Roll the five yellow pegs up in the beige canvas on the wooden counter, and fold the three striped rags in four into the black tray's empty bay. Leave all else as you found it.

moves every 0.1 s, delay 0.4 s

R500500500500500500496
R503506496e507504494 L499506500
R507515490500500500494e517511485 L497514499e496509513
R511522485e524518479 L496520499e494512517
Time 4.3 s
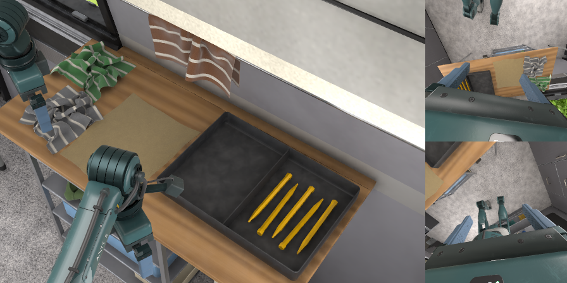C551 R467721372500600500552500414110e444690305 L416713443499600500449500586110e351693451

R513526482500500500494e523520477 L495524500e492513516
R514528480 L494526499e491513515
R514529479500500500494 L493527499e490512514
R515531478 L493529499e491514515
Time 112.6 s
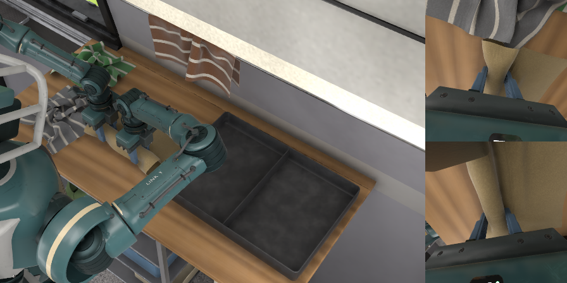C551 R453822498500600500561500579034e498743443 L428822518500600500561500579036e361738535

hold
R500500500500500500497 L500501500500500500497
R500501500
R500501500500500500497 L500501500500500500497
hold
R500501500500500500497 L500500500500500500497
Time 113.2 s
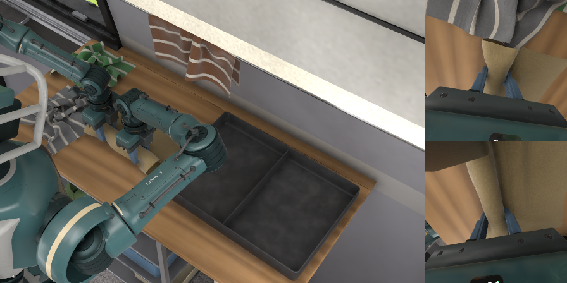C551 R453822498500600500561500579036e498743443 L428822518500600500561500579036e361738535

R500501500500500500497
R500501500500500500497 L500500501500500500497
R500501500500500500497 L501500501500500500497
R501501500500500500497 L501500500500499500497
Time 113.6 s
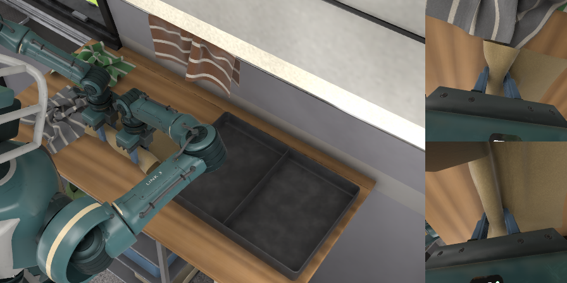C551 R453822498500600500561500579032e498743443 L428823518500600500561500579030e361738535

R501501500500500500497 L500500500
R500501500500500500497
R500501500500500500497 L500500501500500500500
R500501500500500500497
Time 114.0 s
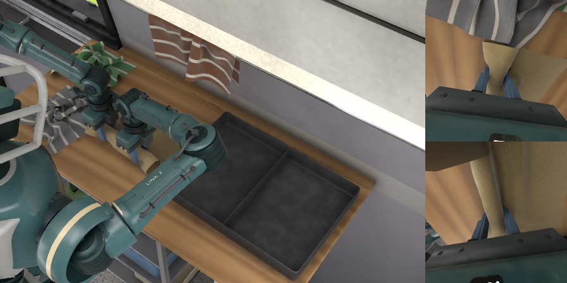C551 R453822498500600500561500579031e498743443 L428822518500600500561500579029e361738535

R500500500499500501497 L500500500499500500500
R500499498496500503497 L500498498496500502500e503498499
R500498496494499504497 L501497496494500505497
R501497495492499506497 L501496495493500506497
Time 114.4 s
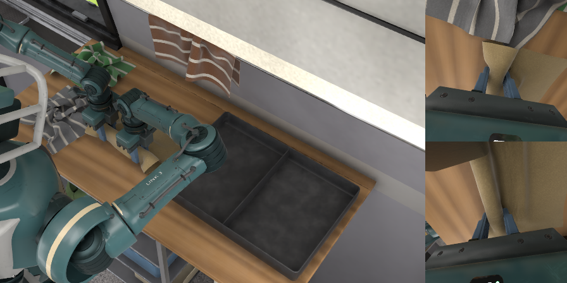C551 R453822498500600500561500579029e498744443 L428823518500600500561500579029e361738535

R500496495491500507500 L500496495491499507497
R499496496491500507500 L499497496490500507500
R498498496490500507497 L499497496490500507500
R497498495489500508497e496509506 L498498496490500508497
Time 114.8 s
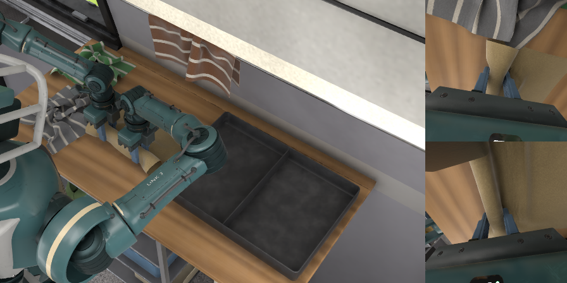C551 R453821497495600493560508579029e498745443 L428822516495600494561508579029e362738535

R497498496489500509500e496507505 L497498496489500508500
R497498496489500509500 L497498496489500508500
R497498495489500508500 L497498496489500509500
R496498495488500508500 L496498495489500509500
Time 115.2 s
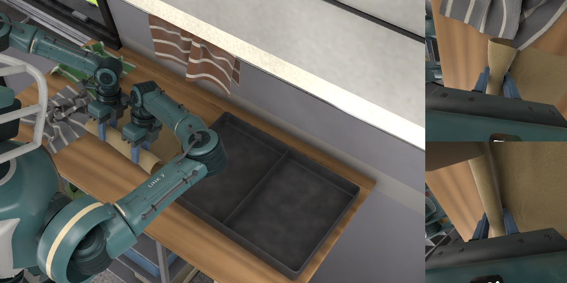C551 R452820495484596479559526577029e498748444 L427820515484596479559526576029e366741535

R496498495488500509500 L496498495489500509500
R497498496489500509497 L497498496488499509500e513508497
R497498495489500508497 L497498496488499509500e513509497
R496498495488500508500 L497497496489500508500
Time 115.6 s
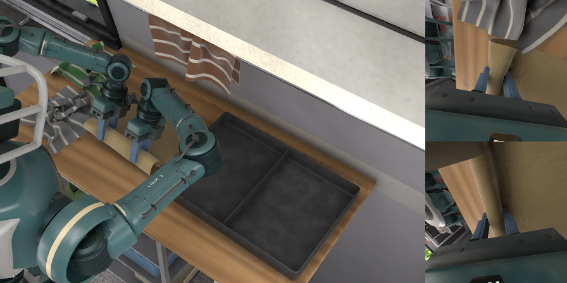C551 R451819493472589463554546570029e497752446 L426819513472589463554546570029e370746535

R496498495489500508497 L496498495490500508500
R497499495490500508500 L496499495490500508500
R497499495490500508500 L496499495490500508500
R497499495490500507500 L496498496491500508500
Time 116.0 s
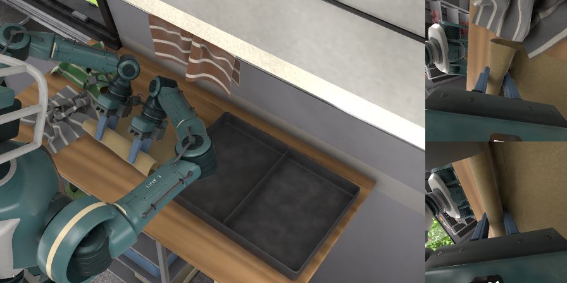C551 R450818492462578451547563562029e494758449 L425819511462578450547563562029e375750534

R497499495491500506497 L497498496491500507500
R497499496492500506500 L497499496492500506500
R498499497493500505500 L497499496493500505500
R498500498495500502497
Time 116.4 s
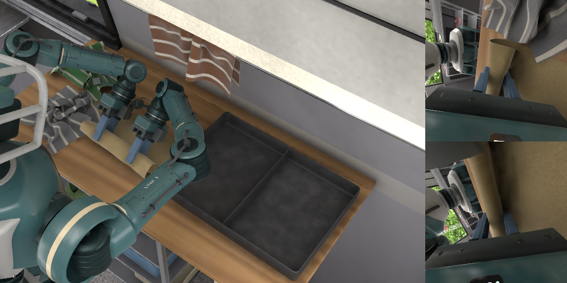C551 R448817489452562438537579549029e490765452 L423818509452562438538578549029e379756533

R499500499
R500500499500500500500
hold
hold
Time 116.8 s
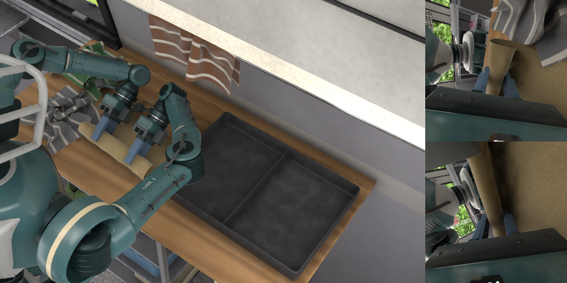C551 R447817488447551432531586541029e487769454 L422817507448551432531586541029e382761532

R500500500500500500510 L500500500500500500510
R500499500500500500506 L499499500500500500506
R499498499500500499508 L499497499500500500512
R499498499e502495499 L499497499
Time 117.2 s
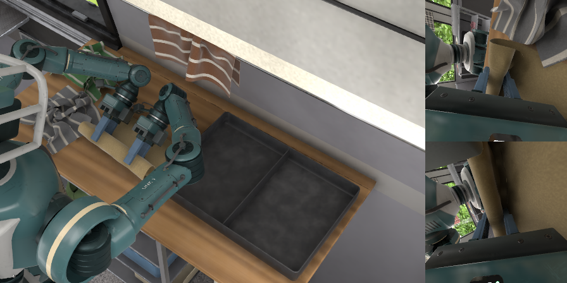C551 R447817488447550431530587540029e487770454 L422817507448550431531586540029e382761532

R499497499500500500500e501495501 L499497499
R499498499 L499498499
hold
hold
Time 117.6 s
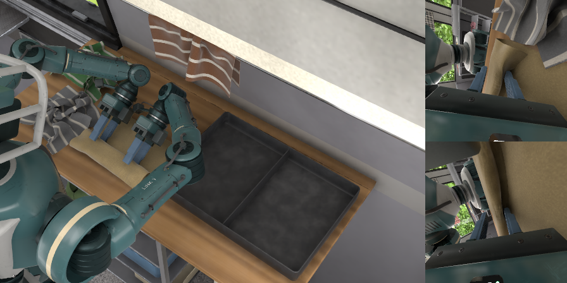C551 R446816487447550431530587540036e487770454 L421817507448550431531586540039e382761532

R500500500
hold
hold
R506498508503500497503 L506498508503500498503e505493498
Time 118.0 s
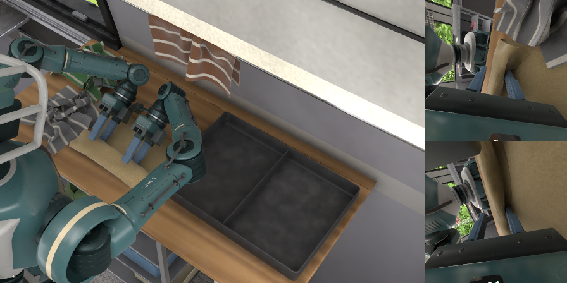C551 R446815487447550431530587540042e488768453 L421816507448550431531586540042e381760532

R512496515507500495507 L512496515507500495507
R513494516509500494500 L513493516509500493500
R511493514509500493505 L510493514509500493505
R509491513510500492500 L509491512510500492500
R508491511511500492504 L508491510511500492504
R505491507511500492500 L505492507511500492500
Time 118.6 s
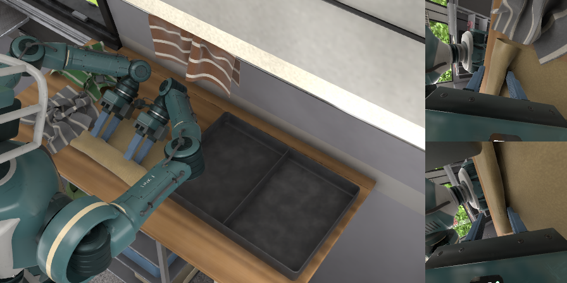C551 R448815489449554433533584543049e487766454 L423815509449554433532584543048e383758531

R503493504511500491503e511479491 L503493504511500491503e487480503
R501493502512500491500e512478489 L501493502511500491500
R500493500512500491504e512479488 L500493500512500491504
R499494499512500491500 L499494499512500491500
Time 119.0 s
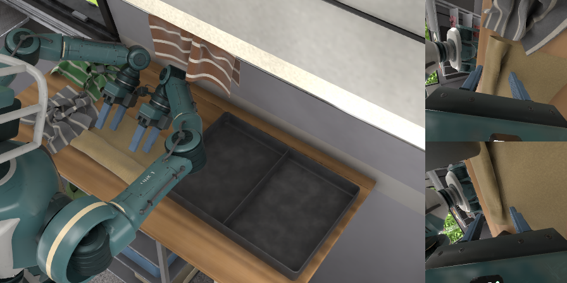C551 R453811496457570443542571556058e488759454 L428811515457570443543571556058e381752532

R499495498512500491503 L498494498512500491503
R498495498512500491500 L498496498512500491500
R498496498512500491503 L499497497512500491503
R498498498512500491500 L499498497512500491500
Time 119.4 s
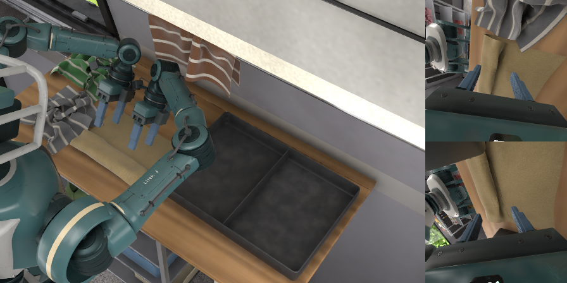C551 R453808497467584457551554567065e493750449 L428808516467584457551554567065e374743533

R499500498512500492503e504483490 L498500498511500491503
R499501498511500492500 L498501499511500491500e486487498
R498501498511500492500 L498501499511500492500
R498501498511500492500 L498501498511500492500
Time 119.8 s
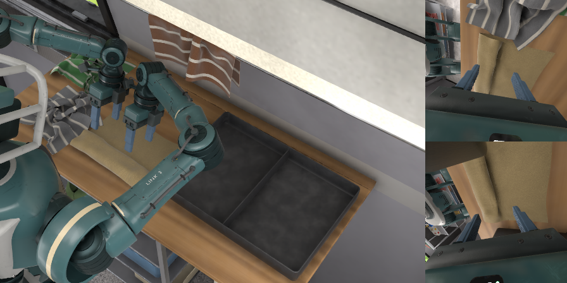C551 R453806496480594474557533575071e497743444 L428807515480594474557533575071e366736534

R498501498511500492504 L498502497511500492504
R498502498510500492500 L499502498510500492500
R499502497509500493500 L499502498509500493500
R499503497508500493500 L498503498509500493500
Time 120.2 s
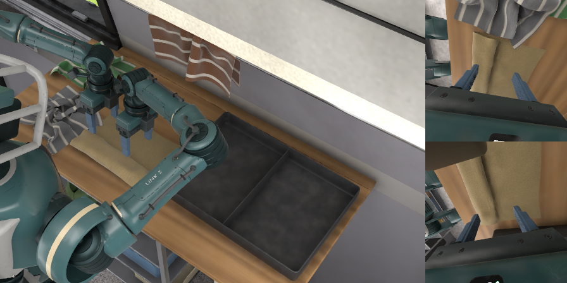C551 R452806495493599491560512579074e499736440 L427807514493599491560512579074e360731533

R498503498508500494500 L498503498508500494500
L499502499
R499501500501500499500 L500501499501500499500
R501500500
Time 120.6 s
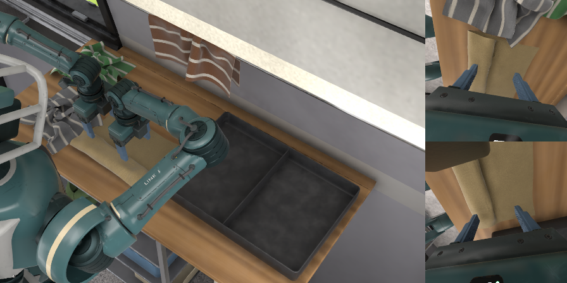C551 R451807494505600506560492579078e498732438 L426808513505600506561492579078e356728533

L500500500
R500500499500500500495 L500500500500500500495
R498500498499500501500 L498500498499500501500
R496500497499500501486 L496500496499500502484
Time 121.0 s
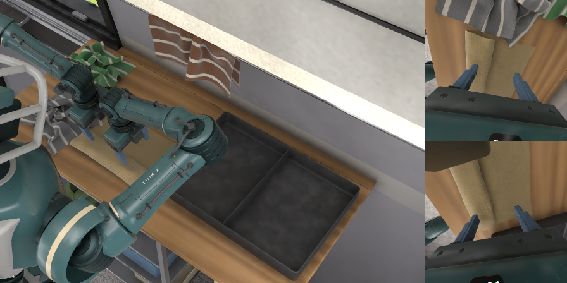C551 R451808493510599514560483578078e498730438 L426808513511598514560483578078e355727532

R494501496498500501500 L496501495498500502500
R493502494497500502484 L495501493497500502484
R492502493497500503500 L494502492497500502500e500498499
R492503492497500503481 L494503492497500502481
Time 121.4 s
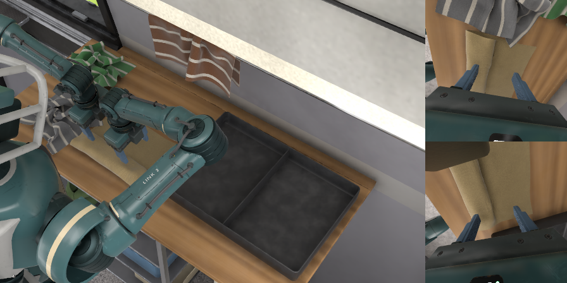C551 R451808493510599513560484578073e498730438 L425809512510599513560483578073e355727532

R492503492496500503500 L494504491496500503500
R493504493496500503483 L493505491496500503483
R494505493497500502500 L494505492497500503500
R494506492497500502488 L494506493497500502488
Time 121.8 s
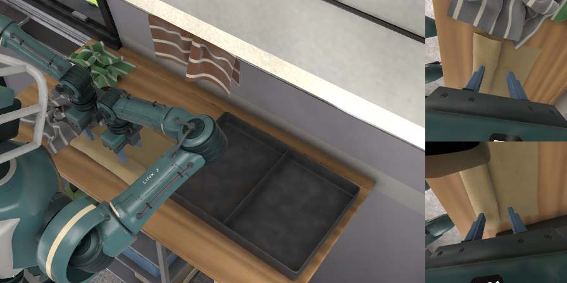C551 R448808490507599509560488579048e498731438 L423809510507599510560488579048e355727532

R495508493497500502500e499502502 L495507494497500502500
R496509495498500502495 L496508495498500502495
R496508496498500502500 L497508495498500502500
R498506496 L497507496
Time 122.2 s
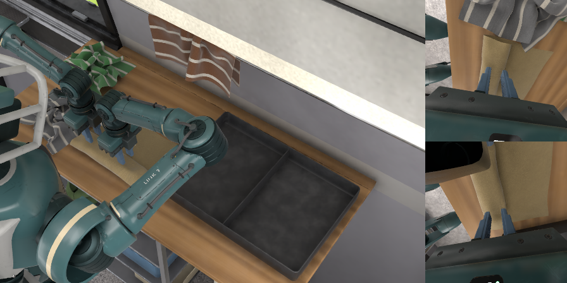C551 R445810487503600504561495579023e498733439 L420811506503600504561495579023e356728533

R499503498
hold
hold
hold
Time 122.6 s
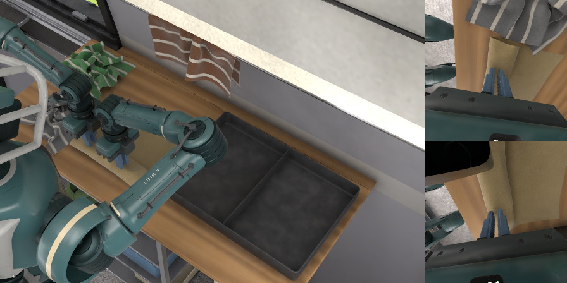C551 R443814484500600501561499579008e498734440 L419814503500600501561499579008e356730533

R500501500 L500501500
hold
R500501500 L500502500
R500502500
L500501500
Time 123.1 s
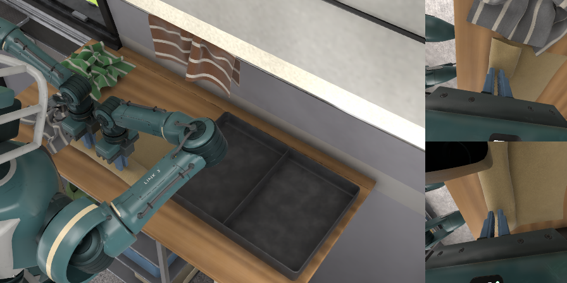C551 R442815484500600500561500579008e498735440 L418815503500600500561500579008e356731534

R500501500 L500501500
R500501500 L500502500
R500502500
R500502500 L500501500
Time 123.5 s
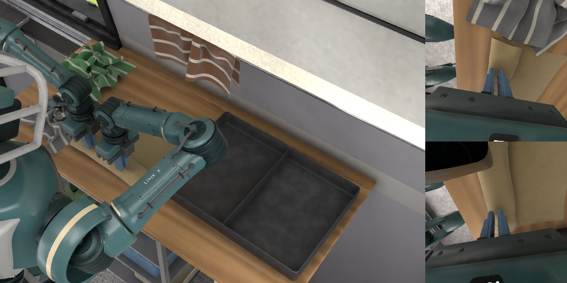C551 R442815484500600500561500579008e498735440 L418816503500600500561500579008e357731534

R500502500 L500501500
L500502500
R500501500
R500502500 L500501500
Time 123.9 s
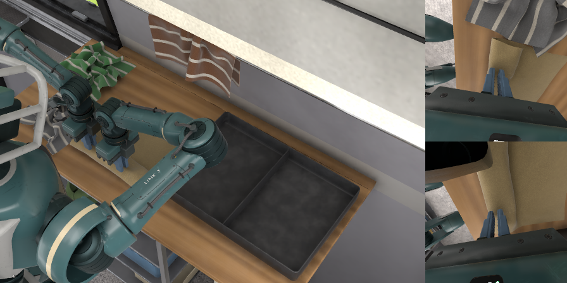C551 R442816484500600500561500579008e498736440 L418816503500600500561500579008e357731534

L500501500
hold
L500501500
hold
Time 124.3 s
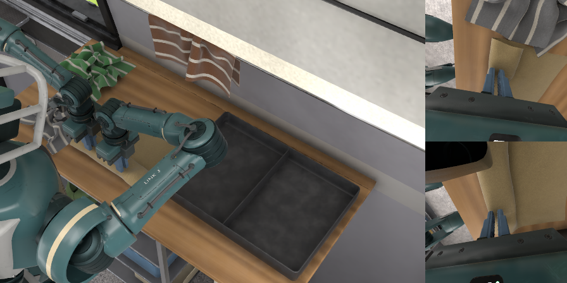C551 R442816484500600500561500579008e498736441 L418817503500600500561500579008e357732534

hold
R501501501 L501501501
R503501504 L503501504
R504502506 L504501505
R504502506 L504501506
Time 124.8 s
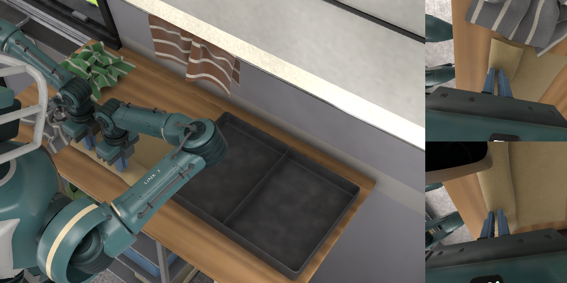C551 R442816484500600500561500579008e498736441 L418817503500600500561500579008e357732534

R504502505 L504502506
R505501505 L504502506500500500497
R505501506 L505502506
R505502506 L505502506
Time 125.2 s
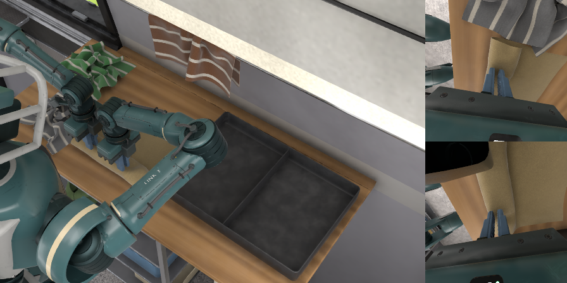C551 R443816485500600500561500579008e498736441 L419817504500600500561500579008e357732534

R504501505 L504501506500500500508
R504500505 L504500505
R504500506 L504500505
R504501506 L504501506
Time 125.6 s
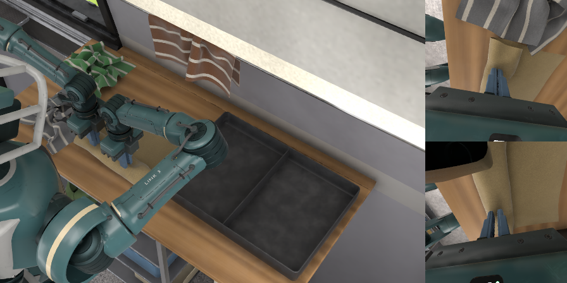C551 R445816487500600500561500579008e498737441 L421817506500600500561500579001e358733534

R504502505 L504501506
R504502505 L504501505
R504502505 L504501505
R504501506 L504502505
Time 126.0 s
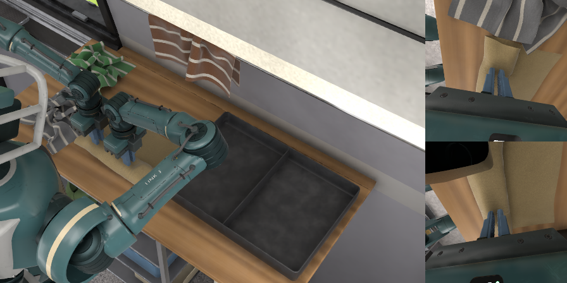C551 R446816489500600500561500579008e498738441 L422817508500600500561500579008e358733534

R504501506 L504502505
R504502505 L504502506
R504502505 L504501506
R504502505 L504501505
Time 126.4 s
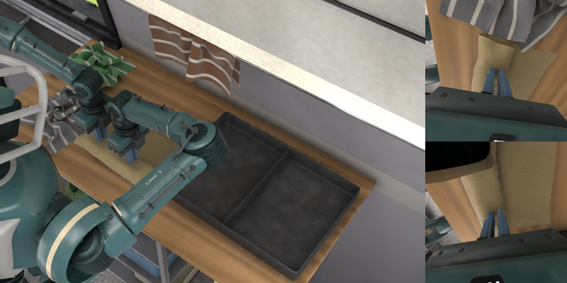C551 R448817492500600500561500579008e498739441 L424818511500600500561500579008e359734534

R504502505 L504501505
R505502505 L504502505
R504502505 L504502505
R504501506 L504502505
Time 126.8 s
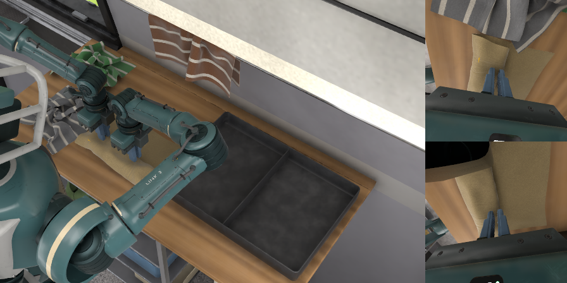C551 R450818495500600500561500579008e498740442 L426819513500600500561500579008e360735535

R503501505 L503501504
hold
hold
L500500500
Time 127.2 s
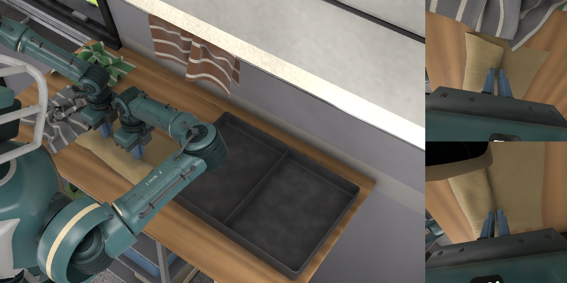C551 R452819497500600500561500579008e498741442 L428819516500600500561500579008e361736535

hold
R500499500
R500495499 L500496500
R499491499 L499491499
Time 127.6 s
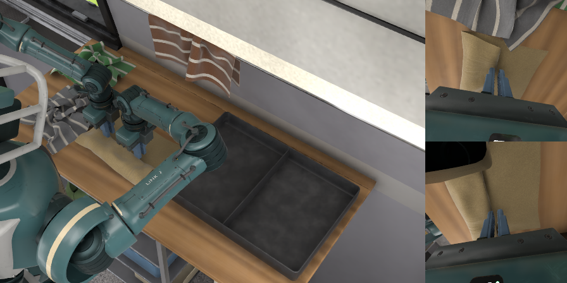C551 R453819498500600500561500579008e498742442 L429820517500600500561500579008e362737535

R498490498 L498489497
R497491496 L497491496
R495494492499500500500 L495494494
R491496488 L492496490
R489498486 L490498487
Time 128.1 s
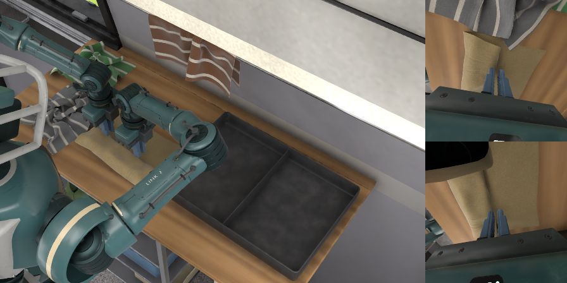C551 R453816498500600500561500579008e498740442 L428817516500600500561500579008e361736535

R488499485 L489499486
R488500485e499493498 L490501486e495495500
R489502485 L490502487e497496499
R491503488 L492503490e497498500
